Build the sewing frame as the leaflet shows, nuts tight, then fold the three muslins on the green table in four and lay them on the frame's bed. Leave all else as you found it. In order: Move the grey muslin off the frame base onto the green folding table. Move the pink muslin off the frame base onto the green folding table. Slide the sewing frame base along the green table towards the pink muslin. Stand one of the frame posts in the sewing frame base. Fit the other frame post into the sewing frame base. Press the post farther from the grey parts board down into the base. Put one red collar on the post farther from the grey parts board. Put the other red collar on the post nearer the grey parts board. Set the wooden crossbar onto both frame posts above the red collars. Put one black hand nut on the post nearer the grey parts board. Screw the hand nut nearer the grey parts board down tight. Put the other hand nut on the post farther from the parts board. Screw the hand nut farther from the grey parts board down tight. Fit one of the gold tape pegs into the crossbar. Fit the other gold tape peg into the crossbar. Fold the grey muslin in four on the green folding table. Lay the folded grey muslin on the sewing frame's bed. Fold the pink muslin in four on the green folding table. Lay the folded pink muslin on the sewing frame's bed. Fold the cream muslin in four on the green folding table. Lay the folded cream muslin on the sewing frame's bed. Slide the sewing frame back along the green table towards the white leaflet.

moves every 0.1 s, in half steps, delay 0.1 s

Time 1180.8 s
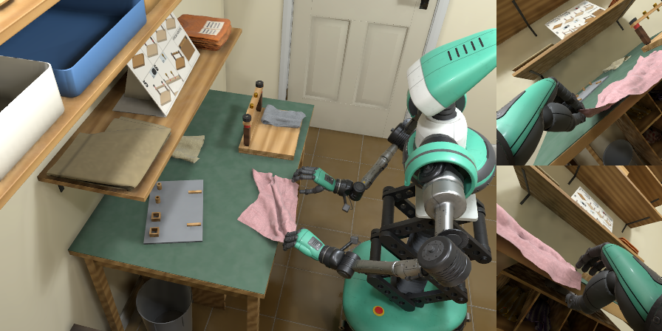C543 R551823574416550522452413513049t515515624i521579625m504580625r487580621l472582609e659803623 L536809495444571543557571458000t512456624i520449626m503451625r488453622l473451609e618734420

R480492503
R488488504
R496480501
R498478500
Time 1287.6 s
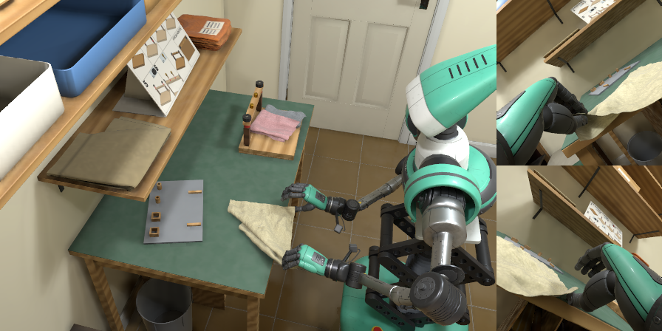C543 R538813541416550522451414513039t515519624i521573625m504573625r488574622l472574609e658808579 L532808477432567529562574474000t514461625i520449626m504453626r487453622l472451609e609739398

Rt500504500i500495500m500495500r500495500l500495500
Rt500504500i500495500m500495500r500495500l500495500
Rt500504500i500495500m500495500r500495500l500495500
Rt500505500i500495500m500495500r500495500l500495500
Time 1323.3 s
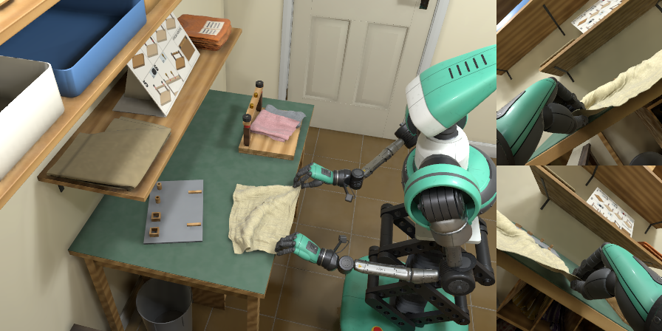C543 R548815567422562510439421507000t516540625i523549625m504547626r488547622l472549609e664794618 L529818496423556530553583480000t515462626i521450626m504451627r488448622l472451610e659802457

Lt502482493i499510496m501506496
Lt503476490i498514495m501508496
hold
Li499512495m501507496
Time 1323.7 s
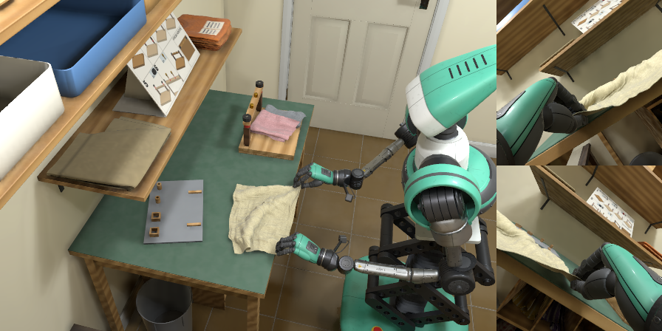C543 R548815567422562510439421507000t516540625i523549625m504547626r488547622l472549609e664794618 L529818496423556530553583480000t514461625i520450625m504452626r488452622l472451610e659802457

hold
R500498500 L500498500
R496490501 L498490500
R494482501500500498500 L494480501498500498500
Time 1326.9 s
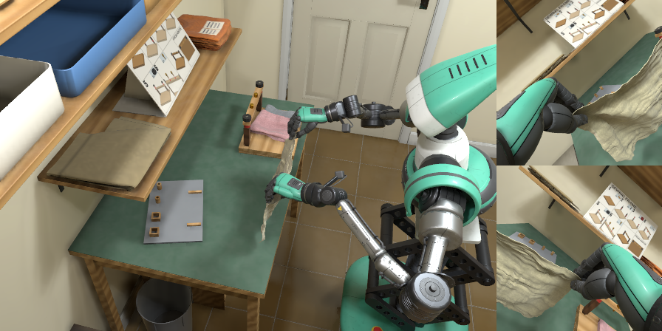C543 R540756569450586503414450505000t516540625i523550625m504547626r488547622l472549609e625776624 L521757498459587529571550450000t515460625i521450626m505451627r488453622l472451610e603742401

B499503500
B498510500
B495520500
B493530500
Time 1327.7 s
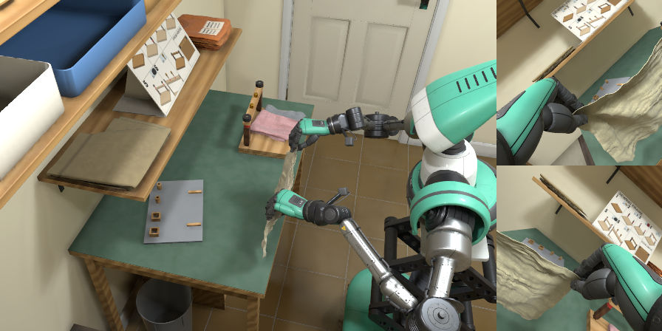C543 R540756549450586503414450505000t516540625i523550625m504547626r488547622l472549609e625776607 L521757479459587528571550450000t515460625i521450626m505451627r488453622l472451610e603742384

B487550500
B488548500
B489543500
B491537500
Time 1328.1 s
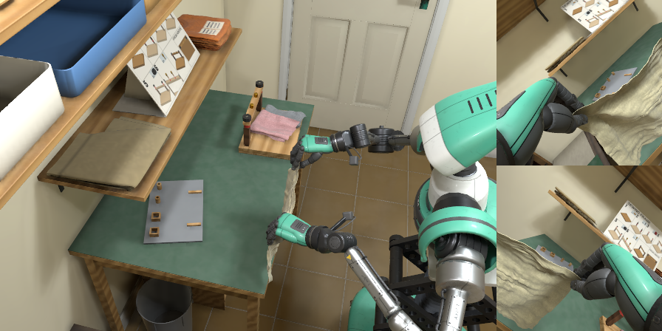C543 R539756528450586503414450504000t516540625i523550625m504547626r488547622l472549609e624776586 L520757457459587529571550450000t515460625i521450626m505451627r488453622l472451610e603742363

B493528500
B496518500
B498508500
hold
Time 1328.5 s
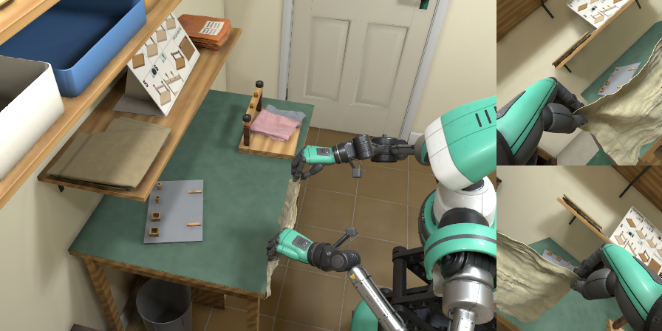C543 R539756517450586503414450504000t516540625i523550625m504547626r488547622l472549609e624776573 L520757446459587529571550450000t515460625i521450626m505451627r488453622l472451610e603742350

hold
hold
hold
hold
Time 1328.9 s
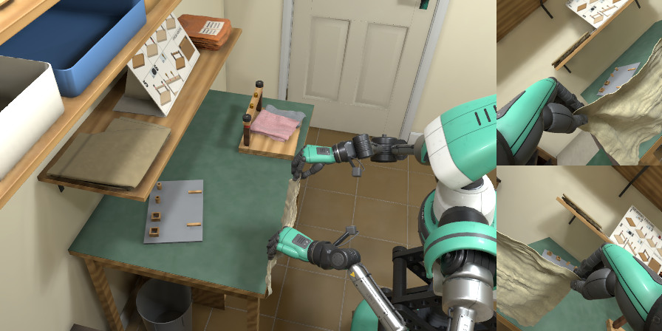C543 R539756518450586502414450505000t516540625i523550625m504547626r488547622l472549609e624776573 L520757447459587528571550450000t515460625i521450626m505451627r488453622l472451610e603742350

hold
hold
hold
hold
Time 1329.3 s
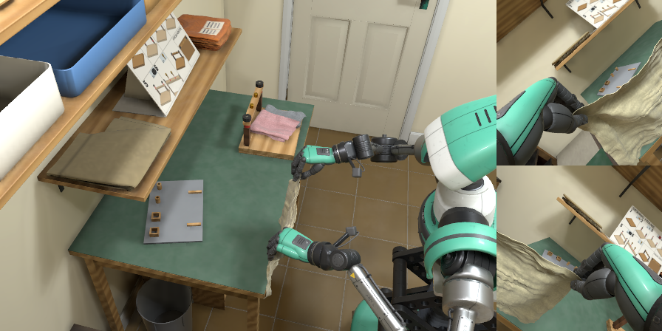C543 R539756517450586503414450505000t516540625i523550625m504547626r488547622l472549609e624776573 L520757446459587528571550450000t515460625i521450626m505451627r488453622l472451610e603742350

hold
hold
hold
hold
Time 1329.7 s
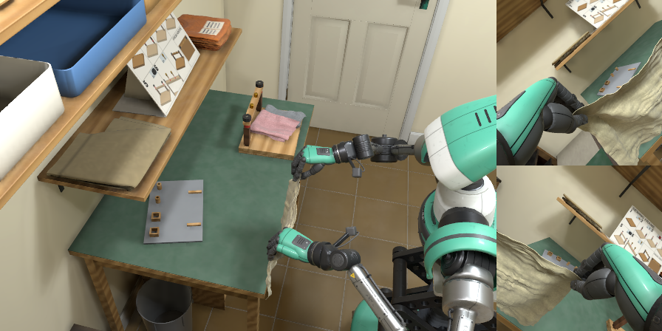C543 R539756517450586503414450505000t516540625i523550625m504547626r488547622l472549609e624776573 L520757446459587528571550450000t515460625i521450626m505451627r488453622l472451610e603742350

hold
hold
hold
hold
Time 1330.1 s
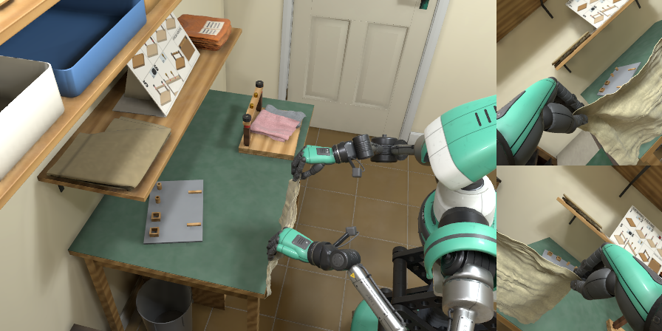C543 R539756517450586503414450505000t516540625i523550625m504547626r488547622l472549609e624776573 L520757446459587528571550450000t515460625i521450626m505451627r488453622l472451610e603742350

hold
hold
hold
R506500501 L506500499
R512502500 L512500498
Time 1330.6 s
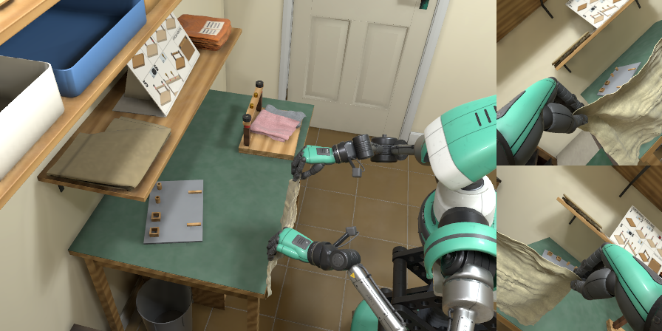C543 R539756517450586503414450505000t516540625i523550625m504547626r488547622l472549609e624776573 L520757446459587528571550450000t515460625i521450626m505451627r488453622l472451610e603742350

R518502501 L518502497
R523504503 L524506498
R525508502 L526508500
R525512502 L524512498e524422498
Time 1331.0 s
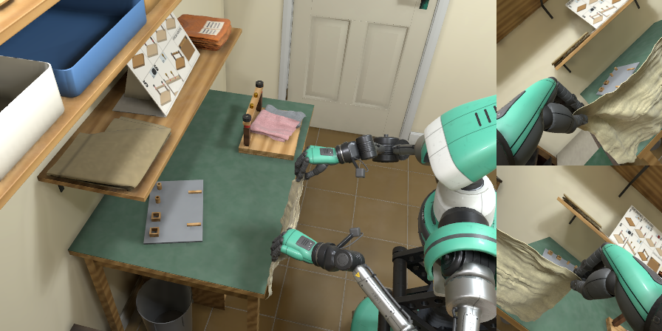C543 R543757518450586503414450504000t516540625i523550625m504547626r488547622l472549609e626777574 L523757446459587528571550450000t515460625i521450626m505451627r488453622l472451610e606733348

R518518501 L516520498e514452502
R510524500 L508528499
R502536500 L502536500
R498542498 L500540500
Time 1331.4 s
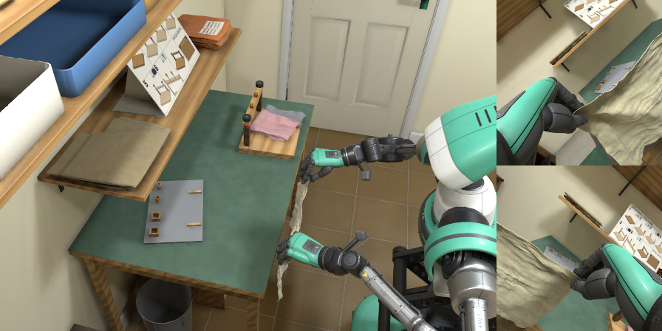C543 R546761518450586503414450505000t516540625i523550625m504547626r488547622l472549609e631779575 L527761446459587528571550450000t515460625i521450626m505451627r488453622l472451610e609723348

R498536500 L500532500
R498522502 L496518501
R488510504 L486508504
R477504506 L475502506
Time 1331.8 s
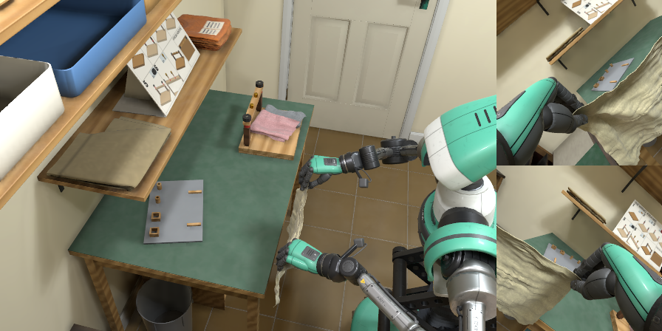C543 R546768518450586503414450504000t516540625i523550625m504547626r488547622l472549609e635781576 L527768446459587528571550450000t515460625i521450626m505451627r488453622l472451610e608727348

R463500508 L463500508
R455500511 L455500509
R453500513 L453500513
R455500513 L455500513
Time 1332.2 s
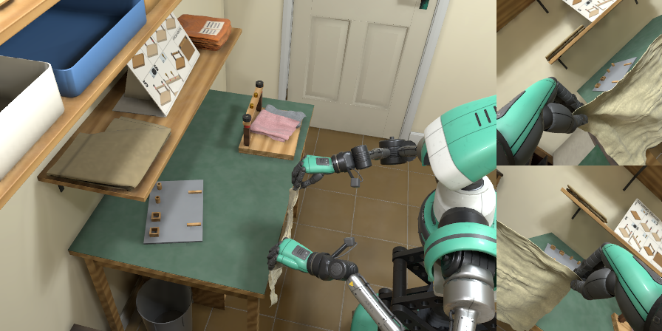C543 R539769520450587503414450504000t516540625i523550625m504547626r488547622l472549609e633781575 L520768447459587528571550450000t515460625i521450626m505451627r488453622l472451610e603745350

R459502512e483492497 L459500512500500502500
R463502510500500502500e488492498 L463502510503500504500
R465504509501500504500 L465504509
R465506509 L465506508503500504500
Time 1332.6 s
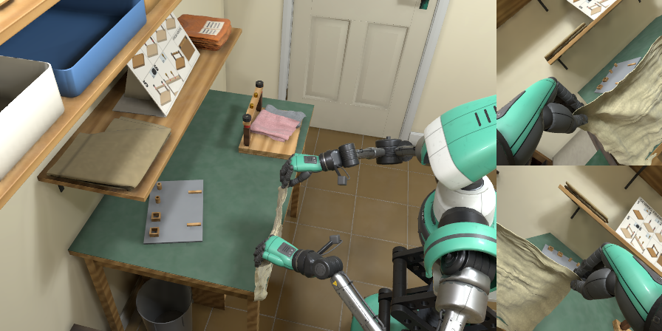C543 R530769522450586503414450504000t516540625i523550625m504547626r488547622l472549609e629779574 L511769450459586529571550450000t515460625i521450626m505451627r488453622l472451610e597757356

R465510509499500504500 L465508508
R465510509499500504500 L463510508501498504500
R467512509501500504500 L465510509501498504500
R467510509501500504500 L467510509503500504500
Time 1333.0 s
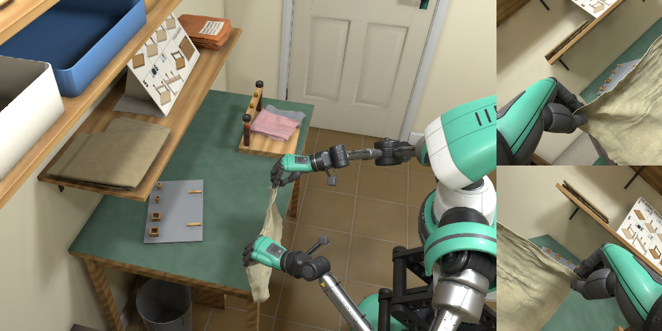C543 R523771524448585502415448504000t516540625i523550625m504547626r488547622l472549609e628780572 L504771452457585530570552451000t515460625i521450626m505451627r488453622l472451610e593762361

R467510509 L467512509
R467512507500500502500 L465512508503500504500
R467514507501500504500 L467514507
R467514509 L467512507
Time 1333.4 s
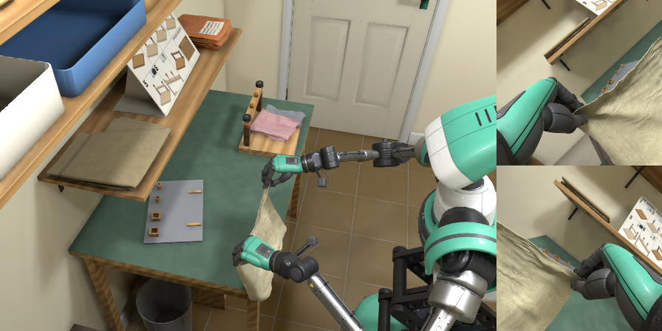C543 R516773526446584503416446504000t516540625i523550625m504547626r488547622l472549609e625780570 L496773454456584531569554452000t515460625i521450626m505451627r488453622l472451610e590766365

R467514511501500504500 L467514509502500502500
R467514509 L467514509503500504500
R467516509501500504500 L469516507
R469516509 L469516507
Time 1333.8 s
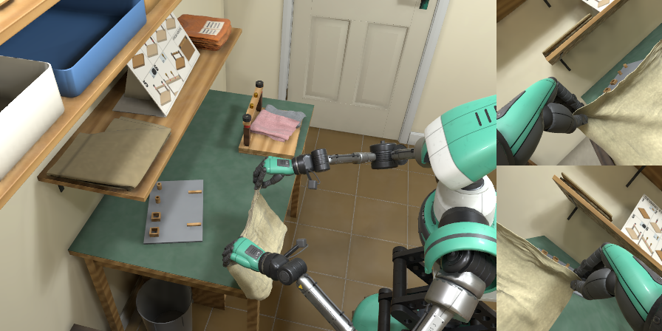C543 R509777528445583503417444504000t516540625i523550625m504547626r488547622l472549609e623780568 L489776456455583532568556452000t515460625i521450626m505451627r488453622l472451610e587768370

R469518509498500502500 L469518507501498504500
R469518507498500502500e489498494 L469518509503498504500
R469520509501502504500 L471520509503500504500
R471520509 L471518507
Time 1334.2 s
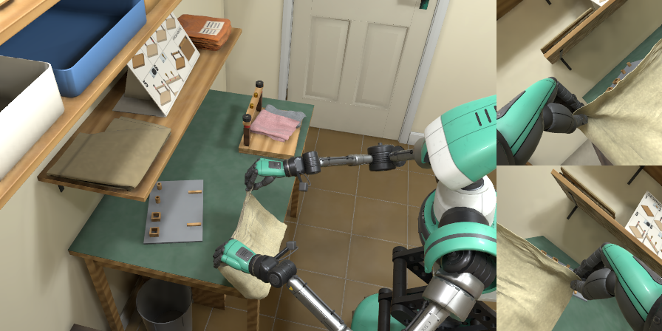C543 R502780530443582502418443504000t516540625i523550625m504547626r488547622l472549609e621780566 L483780458453582532567557453000t515460625i521450626m505451627r488453622l472451610e584771375

R471520507501500504500 L471518507
R471520507 L471520507502500502500
R473522508501500504500 L471522509503500504500
R475522508 L473522506
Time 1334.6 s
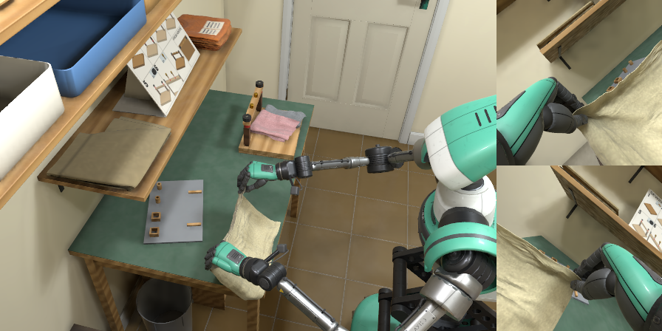C543 R496785531441581503419441504000t516540625i523550625m504547626r488547622l472549609e619781564 L477785459452581534566558453000t515460625i521450626m505451627r488453622l472451610e581772379

R479522507499500504500 L477520506501500504500
R481518505 L480516503
R484516504 L484516502502500502500
R486512504500500502500 L486512504502500502500
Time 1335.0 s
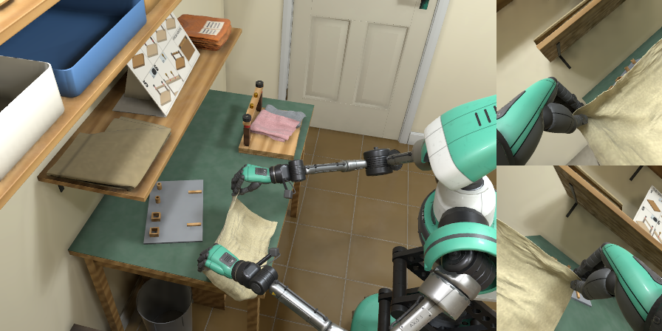C543 R491789533439580503421439504000t516540625i523550625m504547626r488547622l472549609e617782561 L471789461450580534565560454000t515460625i521450626m505451627r488453622l472451610e579772383

R488510504 L490510504
R492506501500500502500 L492506501
R496502501
hold
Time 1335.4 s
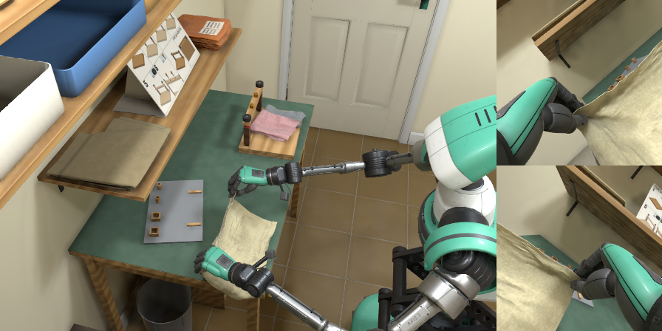C543 R488792533439579503421439504000t516540625i523550625m504547626r488547622l472549609e616782560 L469791461450579535565561454000t515460625i521450626m505451627r488453622l472451610e578772384

hold
hold
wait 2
R504504497 L502504500500500502500
R506510497500500502500 L504510497
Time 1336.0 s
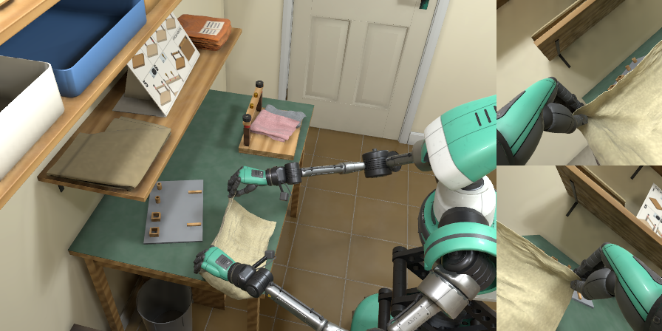C543 R488792533438579503421438504000t516540625i523549625m504547626r488547622l472549609e616782560 L469791461450579535564561454000t515460625i521450626m505451627r488453622l472451610e578772384

R507516495 L509516495502500502500
R511520494501500504500 L511518494503500504500
R517520493501500506500 L517522493503500504500
R521520493501500506500 L521518493503500506500
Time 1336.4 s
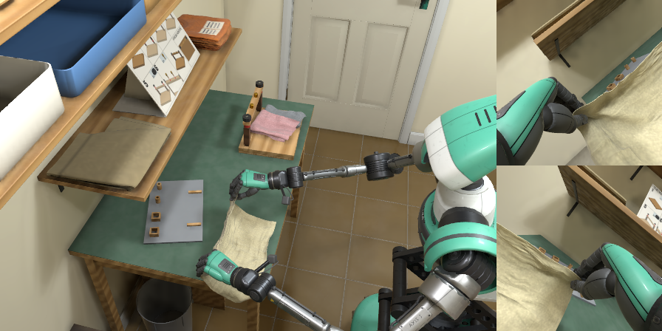C543 R490795532437577503423437504000t516540625i523549625m504547626r488547622l472549609e618784559 L471795460448578536563563455000t515460625i521450626m505451627r488453622l472451610e580774383

R527514492499500506500e526520500 L527514492505500505500
R531512491499500506500e531520501 L531512491505500505500
R533510493501500506500e532522499 L533512491503500506500
R533510491501500506500e534522495 L533510493503500506500
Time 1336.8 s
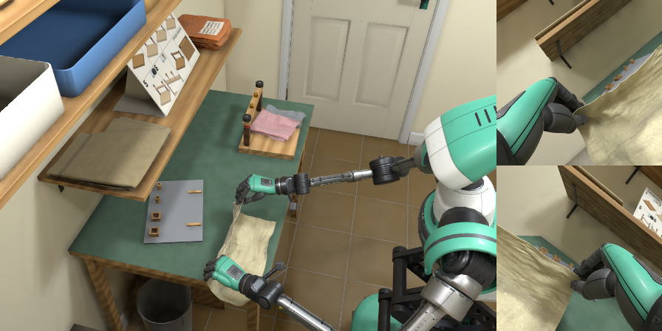C543 R495798531433575503426433504000t516540625i523549625m504547626r488547622l472549609e624789558 L476798458445574538561567457000t515460625i521450626m505451627r488453622l472451610e585778381

R531512491501500506500e534522495 L531512493503500506500
R529514493499500506500e531520493 L531514493505500503500
R529518493501500506500e533522491 L529516493505502503500
R529516491501500506500e533520489 L529514493503502504500
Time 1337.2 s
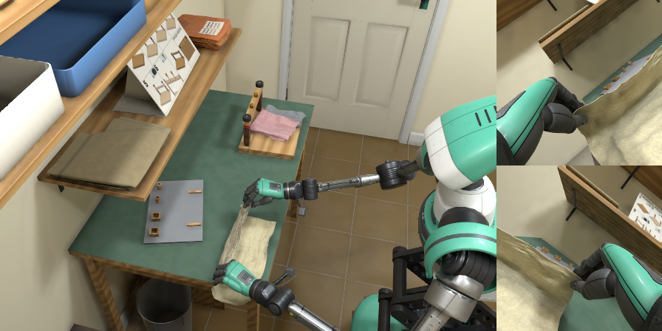C543 R502801529430572503428430504000t516540625i523549625m504547626r488547622l472549609e631793557 L483801457443572540559570459000t515460625i521450626m505451627r488453622l472451610e592783379

R529518491501500506500e533520489 L529516493503500504500
R529518491 L529518493503500506500
R529520493499502504500 L529518493
R527516494499502504500 L527518494503500504500
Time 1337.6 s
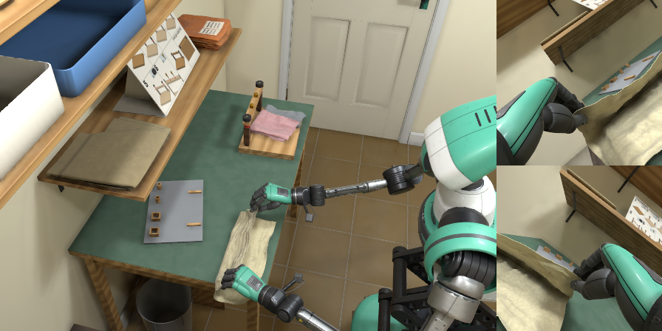C543 R508805527428569504431428503000t516540625i523549625m504547626r488547622l472549609e637797555 L488804455440569541556572460000t515460625i521450626m505451627r488453622l472451610e598786377

R527518494501500504500 L527518494503500504500
R527518494501500504500 L527520494503500504500
R527520492 L527518494
R527520492501500504500 L527520494502500502500
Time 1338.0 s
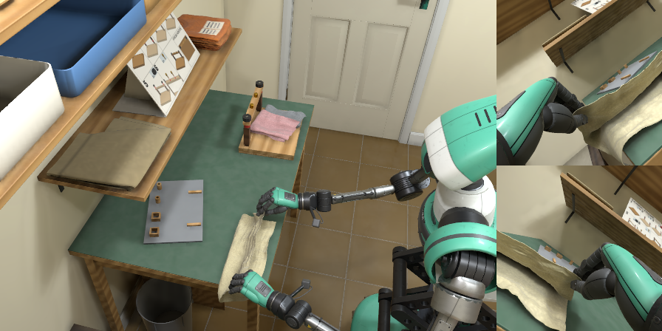C543 R513808526426567504433426504000t516540625i523549625m504547626r488547622l472549609e644801552 L494808454439567542555574462000t515460625i521450626m505451627r488453622l472451610e604789376

R525520494 L525520494502500502500
R525522494500500502500 L525520494503500504500
R523518494500500502500 L523518494
R521516495500500502500 L519516495
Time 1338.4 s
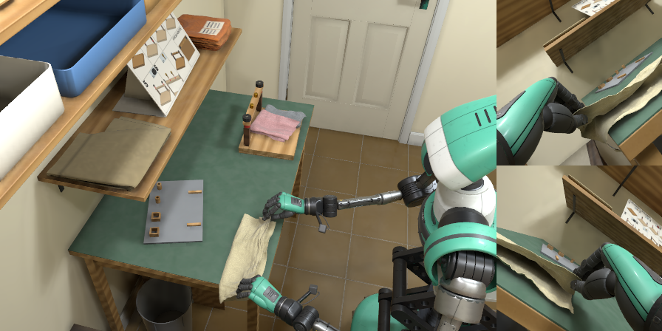C543 R518812524425566504435424503000t516540625i523549625m504547626r488547622l472549609e651804547 L499812452438565543553576463000t515460625i521450626m505451626r488453622l472451610e610791375

R516512496500500502500 L516512496
R510508498500500502500 L510510498502502502500
R504506499 L506506499
L502502500500500500500
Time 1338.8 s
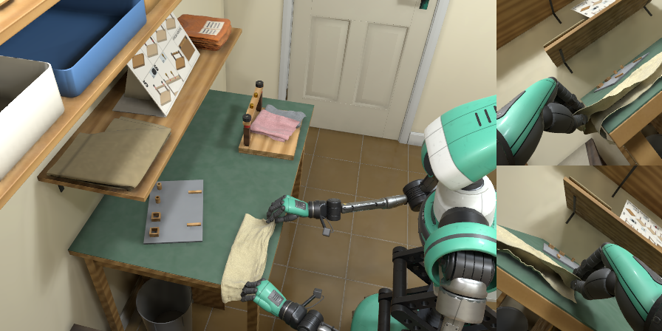C543 R521815524424565504436424503000t515540625i523549625m504547626r488547622l472549609e655805544 L502815452437564544552577463000t515461625i521450626m505451626r488453622l472451610e613791374

R500500500 L500498500
hold
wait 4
R500498500t502520492i497488495m500495497r499501500 Lt502478491i498512495m500507496l500499500
R498496500t501510495i498497498m499503499r499508500l499506501 L498498500t501488495i499503498m499499498r499493501l498493501
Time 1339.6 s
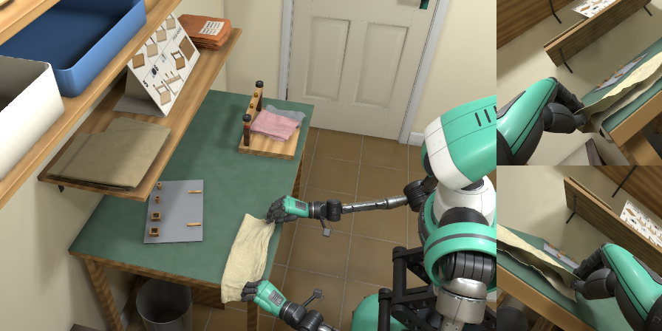C543 R521815524424565504436424503000t516540625i523549625m504547626r488547622l472549609e655805543 L502815452437564544553576463000t515461625i521450626m505451626r488453622l472451610e613791374

R496496501t500494499i499513502m500511499r499517501l499516501 Lt501505498i500488501m499485501r499482502l499483501
R496496501t499485500i498518500m500524502r499519500l499519501 L496498503t501515499i501487499m500482499r500481500l499480500
R496498501t500482501i498518500m501520500r501512500l500513500 L496498503t501518500i500482500r501486500l501487499
R496496501t500488501i499511499m500512500r501508499l501506499 L496496503t500513501i500488500m500491499r501493499l501494499
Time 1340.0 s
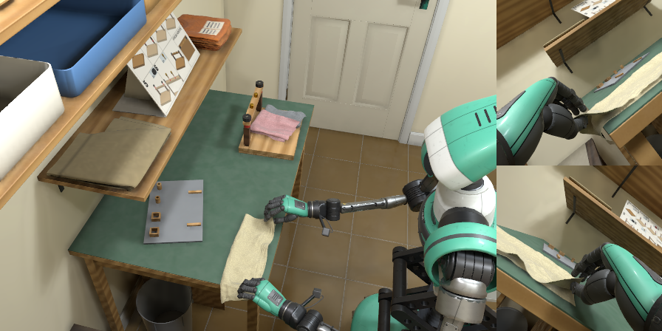C543 R521814524424564504436424503015t515532624i522562626m504563626r487564622l471565611e655805543 L501815452437564544553576463014t515468624i521440625m504437626r487436622l471434610e613791375

R496496499t500496500i499504499m500502499l502504499 L498496502t500504500i500494500m500496500l501496499
R496496499 L496496503
L496496503t500499500
R496496501 L496498503
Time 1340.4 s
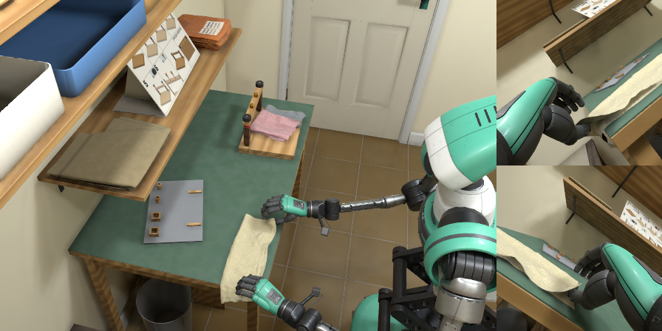C543 R520814524424564504436424503029t515525624i521569625m504569625r488569621l473571610e654805544 L501814452437564544553576463029t515475624i521431625m504431625r488431622l472429609e612791375

L498498502
R498496500
R504498499 L504498499
R512498496e509500503 L512498498
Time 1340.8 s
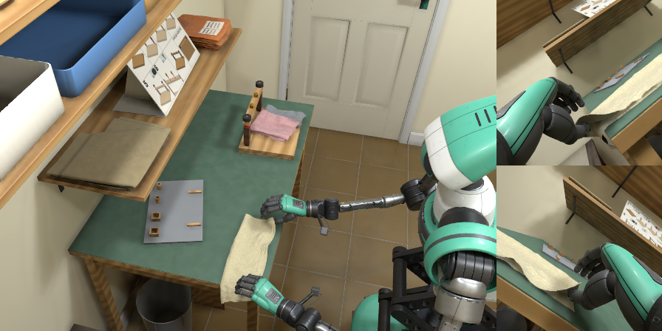C543 R519813524424565504436424503029t515525624i521569625m504569625r488569621l473571610e653805544 L500814453437565544553576463029t515475624i521431625m504431625r488431622l472428609e612792375

R519500495e516500501 L517498495
R523500494e520500499 L523498494
R525500494e524502498 L525498494
R527498494e526502498 L527500494
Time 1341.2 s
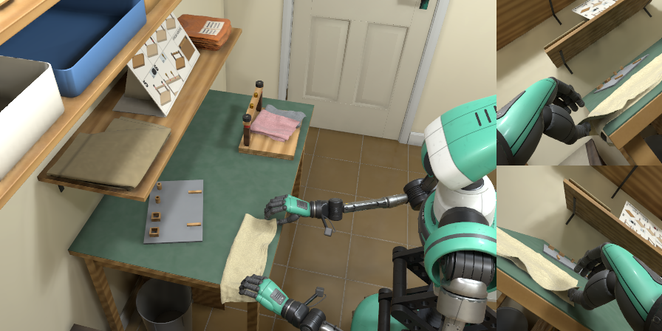C543 R523813523424565504436424503029t515525624i521569625m504569625r488569621l473571610e656805544 L504813452437564544553576463029t515475624i521431625m504431625r488431622l472428609e615792374

R529500493e528502496 L529500493
R531498491e530500495 L531498493
R533500491e532500495 L533500493
R531500491e530500495 L531500493
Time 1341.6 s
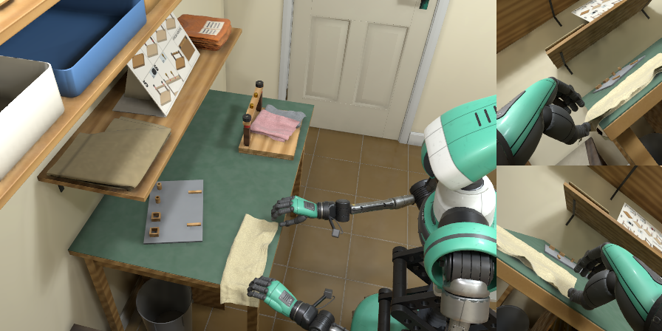C543 R529813521424565504436424503029t515525624i521569625m504569625r488569621l473571610e662805544 L510813450437564544553576463029t515475624i521431625m504431625r488431622l472428609e621792373

R519500495e518500497 L519500495
Re506500499 L508500499
hold
hold
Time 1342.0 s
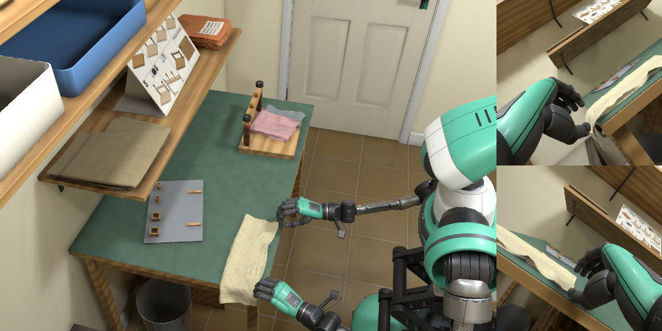C543 R533813520424564504436424503029t515525624i521569625m504569625r488569621l473571610e666805543 L514814449437564543553576463029t515475624i521431625m504431625r488431622l472428609e625792372

hold
hold
hold
hold
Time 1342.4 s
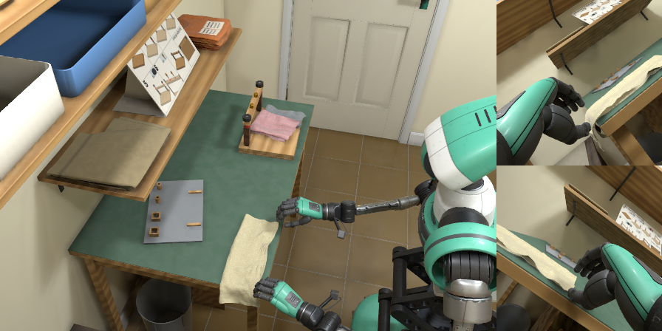C543 R533813520424564504436424503029t515525624i521569625m504569625r488569621l473571610e666805543 L514814449437564544553576463029t515475624i521431625m504431625r488431622l472428609e625792372

hold
hold
hold
R507496503 L503498495500504500500t500501500i500499500m500499500r500498500l500499500
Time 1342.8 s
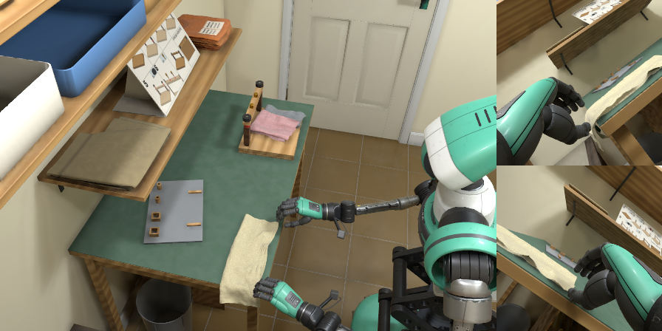C543 R533813520424564504436424503029t515525624i521569625m504569625r488569621l473571610e666805543 L514814449437564544553576463029t515475624i521431625m504431625r488431622l472428609e625792372

R515492508500498498500 L506498489500510502500t500507500i500493500m500493500r500493500l500493500
R526486512499494496500 L509496482502516502500t500513500i500488500m500488500r500488500l500488500
R535482515499492494500 L513494478502520500500t500517500i500484500m500484500r500484500l500484500
R539482518499492494500 L514496475502522500500t500517500i500483500m500483500r500485500l500485499
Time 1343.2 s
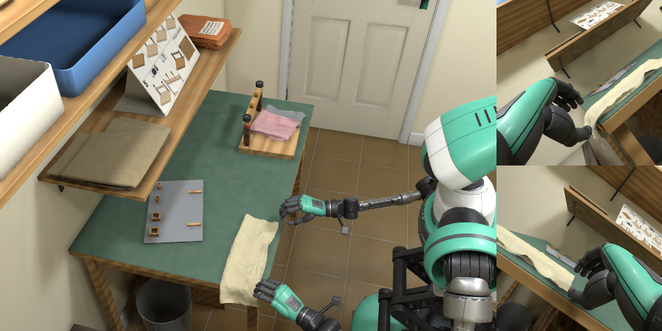C543 R536811522425566502434425501029t515525624i521569625m504569625r488569621l473571610e668803548 L515813447440563549549577460046t515484624i521422625m504422625r488422622l472419609e622786365

R542480520501490494500 L514496474502524500500r500488499
R542482522501490494500 L510496472500524502500i500494500
R540482524501490492500 L506498471500524502500
R538484524499490492500 L502500473502524500500l500498499
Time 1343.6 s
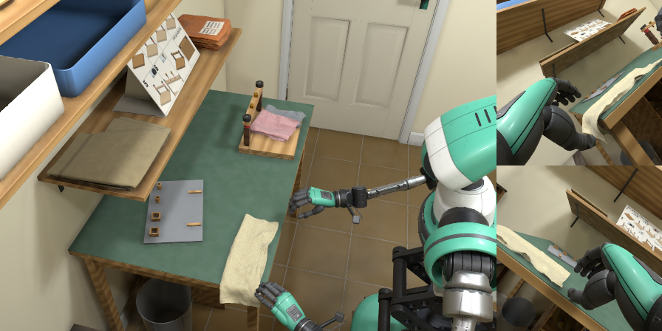C543 R545808526428569497431428497029t515525624i521569625m504569625r488569621l473571610e673796561 L518812442448562559541578453074t515498624i521408625m504408625r488408621l472408608e613769355

R537482527501490492500 L496498474502524500500
R537484527501490492500 L494500475502524500500
R535486529501490492500 L492502475502526502500
R535488531501490492500 L492502477502526502500
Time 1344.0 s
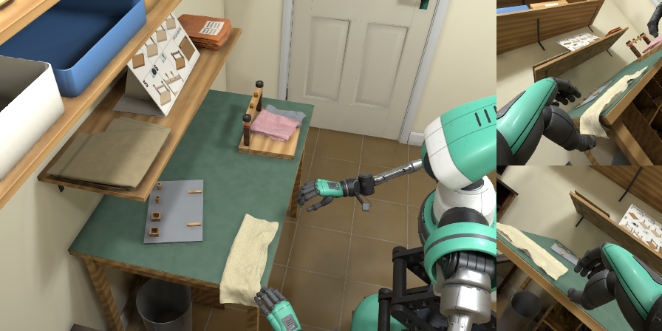C543 R553804531432573492427432491029t515525624i521569625m504569625r488569621l473571610e678785574 L518812437459561568532579448075t515498624i521408625m504408625r488408621l473409609e606762354

R535486533501490494500 L490502477504524499500
R536486535503490493500 L490504477504524499500
R534488537503490491500 L490504477502524502500
R532490538503490491500 L490504477502524502500
